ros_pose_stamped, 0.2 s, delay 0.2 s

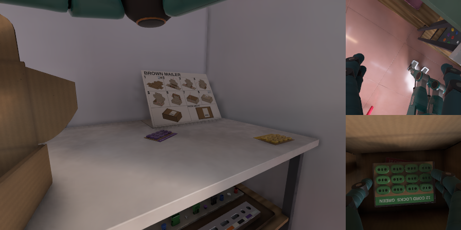R 442 152 834, 35 -8 -93, -11 -99 5, 106, tips 0 -64 146, 12 55 147, -12 65 146. L 277 454 913, 7 3 -100, 50 -87 1, 126, tips 0 75 145, 12 -74 147, -12 -74 147. Base. Camera 176 -44 955, 86 -47 -18, -48 -88 0
right_pose: {position: {x: 0.4424, y: 0.1522, z: 0.8336}, orientation: {x: 0.982, y: -0.048, z: 0.179, w: 0.033}}
right_gripper: {position: 0.1062}
right_thumb: {thumb_x: 0.0000, thumb_y: -0.0636, thumb_z: 0.1458}
right_index: {index_x: 0.0115, index_y: 0.0548, index_z: 0.1470}
right_middle: {middle_x: -0.0115, middle_y: 0.0647, middle_z: 0.1462}
left_pose: {position: {x: 0.2766, y: 0.4542, z: 0.9132}, orientation: {x: -0.965, y: -0.260, z: -0.037, w: 0.005}}
left_gripper: {position: 0.1261}
left_thumb: {thumb_x: 0.0000, thumb_y: 0.0753, thumb_z: 0.1452}
left_index: {index_x: 0.0115, index_y: -0.0741, index_z: 0.1468}
left_middle: {middle_x: -0.0115, middle_y: -0.0738, middle_z: 0.1467}
base: {forward: 0.0000, left: 0.0000, turn_left: 0.000}

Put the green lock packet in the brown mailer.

right_pose: {position: {x: 0.4426, y: 0.1516, z: 0.8321}, orientation: {x: 0.983, y: -0.049, z: 0.177, w: 0.031}}
right_gripper: {position: 0.1207}
right_thumb: {thumb_x: 0.0000, thumb_y: -0.0681, thumb_z: 0.1458}
right_index: {index_x: 0.0115, index_y: 0.0724, index_z: 0.1462}
right_middle: {middle_x: -0.0115, middle_y: 0.0692, middle_z: 0.1462}
left_pose: {position: {x: 0.2768, y: 0.4540, z: 0.9133}, orientation: {x: -0.965, y: -0.259, z: -0.038, w: 0.005}}
left_thumb: {thumb_x: 0.0000, thumb_y: 0.0752, thumb_z: 0.1453}
left_index: {index_x: 0.0115, index_y: -0.0736, index_z: 0.1467}
left_middle: {middle_x: -0.0115, middle_y: -0.0737, middle_z: 0.1468}
base: {forward: -0.0001, left: 0.0000, turn_left: 0.000}
